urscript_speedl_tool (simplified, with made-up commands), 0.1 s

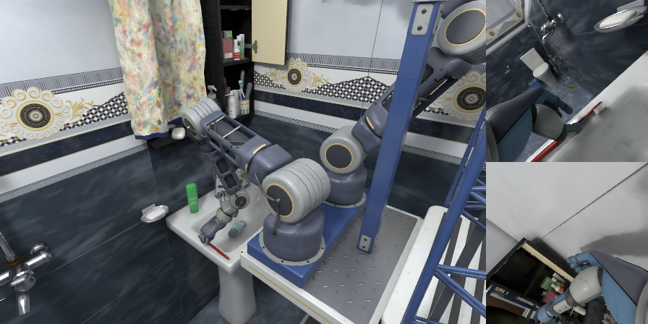R 242 -118 1013, -94 1 35, 35 25 90, 81, tips 13 -10 103, 18 89 104, 3 90 105, -11 90 102. L -155 739 767, -21 96 20, 72 1 69, 11, tips 13 -23 104, 13 -56 106, 5 -37 62, -9 -34 55. Camera 1572, -1 47 88, 100 2 0

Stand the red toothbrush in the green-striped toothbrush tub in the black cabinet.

right: speedl(in_tool([0.000, 0.000, 0.000, 0.00, 0.00, 0.00]), a=5)
right: rq_move(0)
right: set_thumb([0.000, 0.000, 0.000])
right: set_index([0.000, 0.000, 0.000])
right: set_middle([0.000, 0.000, 0.000])
right: set_ring([0.000, 0.000, 0.000])
left: speedl(in_tool([0.062, -0.009, -0.003, -0.09, -0.61, 0.28]), a=5)
left: rq_move(221)
left: set_thumb([0.000, 0.000, 0.000])
left: set_index([0.000, 0.000, 0.000])
left: set_middle([0.000, 0.000, 0.000])
left: set_ring([0.000, 0.000, 0.000])
